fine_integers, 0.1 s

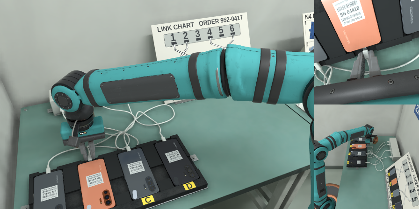R 469 590 848, -5 0 -100, 3 100 0, 11. Camera -71 547 1433, 75 -23 -62, -30 -96 0
46854,59023,84783,-475,-30888,-34,1055

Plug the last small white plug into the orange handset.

46667,58617,84712,-531,-30864,-19,0
